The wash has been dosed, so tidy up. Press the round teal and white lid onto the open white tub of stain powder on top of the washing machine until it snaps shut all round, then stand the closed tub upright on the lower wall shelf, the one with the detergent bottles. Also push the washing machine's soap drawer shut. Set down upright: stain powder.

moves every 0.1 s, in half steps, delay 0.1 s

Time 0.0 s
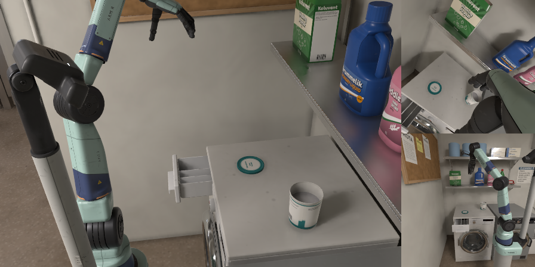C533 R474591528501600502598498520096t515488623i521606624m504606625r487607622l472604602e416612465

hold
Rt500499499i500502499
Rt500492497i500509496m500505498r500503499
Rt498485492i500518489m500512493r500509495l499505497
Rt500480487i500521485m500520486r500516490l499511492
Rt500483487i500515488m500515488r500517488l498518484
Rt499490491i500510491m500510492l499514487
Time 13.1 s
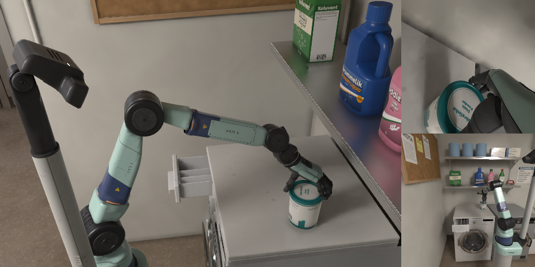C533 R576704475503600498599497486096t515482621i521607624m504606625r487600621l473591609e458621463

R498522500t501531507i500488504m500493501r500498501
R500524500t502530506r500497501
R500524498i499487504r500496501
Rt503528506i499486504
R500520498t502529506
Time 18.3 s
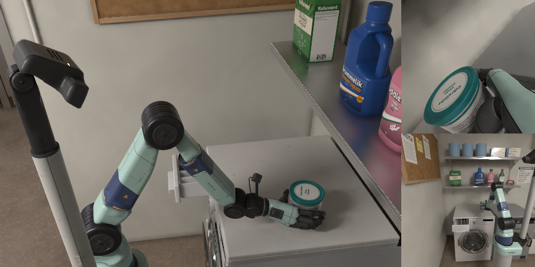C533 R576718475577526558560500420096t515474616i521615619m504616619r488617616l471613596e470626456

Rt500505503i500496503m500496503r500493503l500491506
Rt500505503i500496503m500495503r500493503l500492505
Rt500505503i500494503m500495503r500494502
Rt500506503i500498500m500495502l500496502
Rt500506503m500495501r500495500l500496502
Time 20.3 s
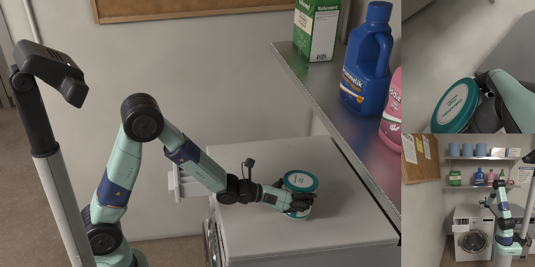C533 R569703479576526559561500421096t513487622i521600626m503595625r487594621l472593608e455618454

R421374558502492500500r501495501
R433368561500492500500
R449364563500492500500
R465358564500492498500t502534503r500493500
R479354565500492498500
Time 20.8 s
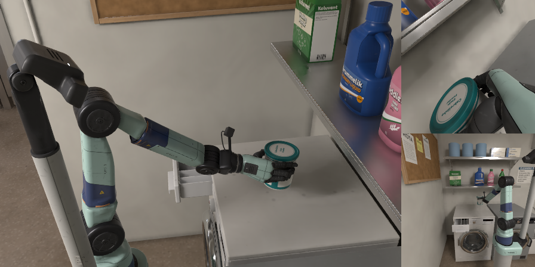C533 R554680489574526562564500424095t515487622i521600626m504595625r488594622l472593608e430610448

R491350564502492498500
R497350564502492500500
R501350564502492500500r501495500
R503350564500492500500
R503350564
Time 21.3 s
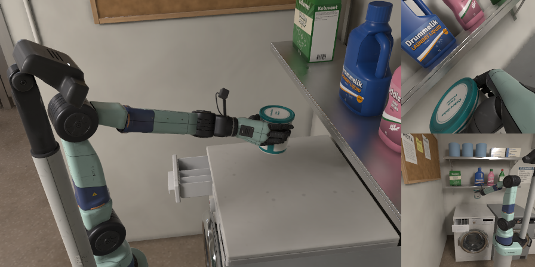C533 R552653501571526566568500427095t515487622i520600626m503594625r487593622l472593608e419609442

R503350564500494500500
R501352564500494500500
R503360560500494500500
R501370556500494498500t501533503
R502392546500494498500
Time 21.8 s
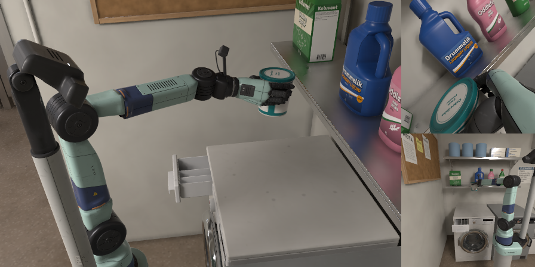C533 R552625513569526568570500429095t515487622i521600626m504594625r488593621l472593608e419609442

R500416534
R501446520
hold
hold
hold
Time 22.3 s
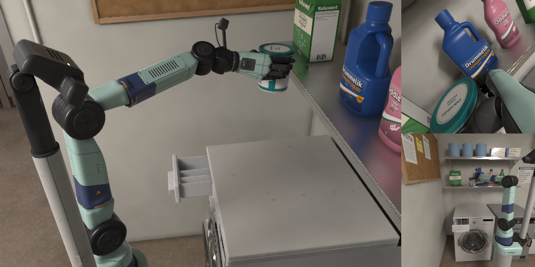C533 R552611520567526570572500431095t514487622i521600626m504594625r488593621l472593608e422610445

hold
hold
R518490509504500498500
R537482518506500496500
R566476532508500494500t502532503i499483503m501486500r500494501
R588478541508500492500
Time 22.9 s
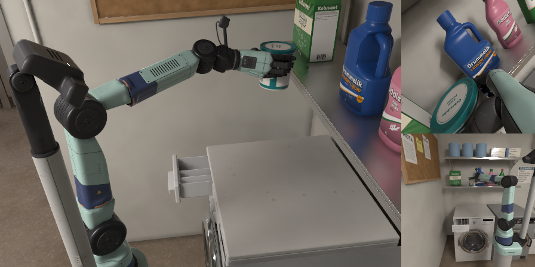C533 R554609521567524570572500431095t514487622i521600626m504594625r488594621l472593608e424610446

R608484550e601522561
R621492556504500494500t502531503m501486499r501493500
R629500559504500496500
R629504559504500496500
R621504556504500496500
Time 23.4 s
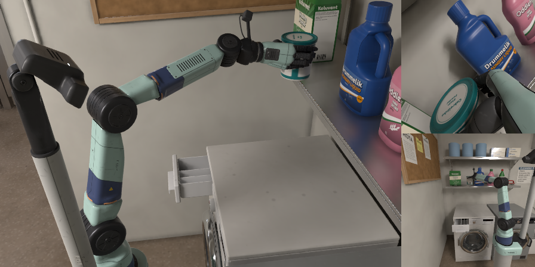C533 R573606531568520571572500431095t514487622i520600626m503594626r487593622l472593608e442614458

R608504550504500496500
R584508538
R561514529
R537522516
R522526509
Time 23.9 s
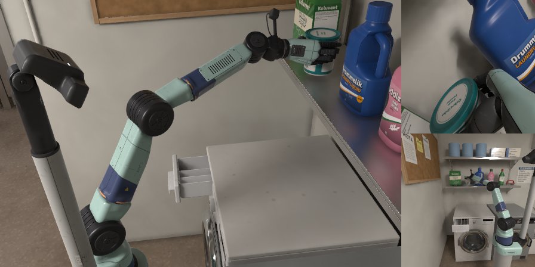C533 R593608541568518571572500431095t514487622i520599626m503594626r487593622l472593608e462625469

R510530505
R504532502
R500524500
hold
R500510500t500530503i500484503r500493501
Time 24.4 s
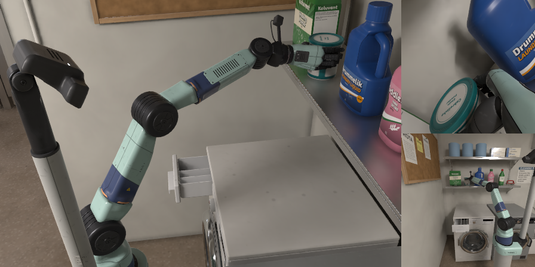C533 R596612542568517571572500431095t515487622i520599626m503594626r487593622l472593608e463626470

hold
hold
Rt499515503i499493502m500493500r500497500l500501500
R502504502t499500500i500501500m499500500r500500499l500501500
Rt500498500i500502499m500502500r500502500l500502499
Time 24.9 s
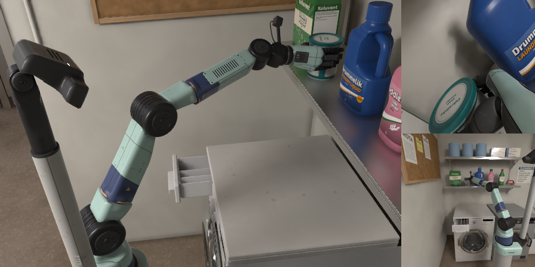C533 R595613542568517571572499431095t516486622i521599626m504594626r488593622l472593608e463626470

Rt500497499i500504498m500504500r500504500l500503499
R500504502t500495498i500515494m500516498r500516499l499512494
Rt499489493i499526484m500523492r500522493l500520487
Rt501488491i499525482
R498500498t498494495i500509493m500510494
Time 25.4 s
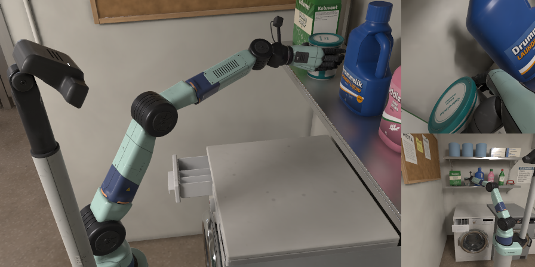C533 R595613542568517571572500431096t516478619i521612622m504609623r488608620l472604602e463626470

R482498493t499501499i500498501r500506497
R465498486t498502501m500501499
R441496481t500501501
R425496474t500501500
R409494471
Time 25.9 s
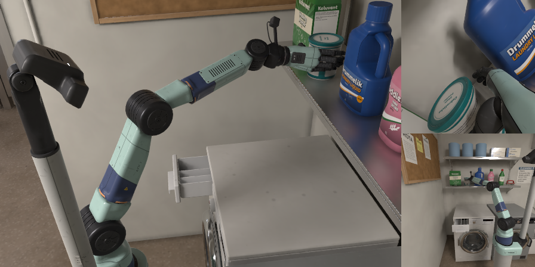C533 R592613540568517571572500431096t515473615i521620615m504619617r488620614l473611598e459623468

R402492465t500501500
R400492465
R406492467
R421494472
R439494479
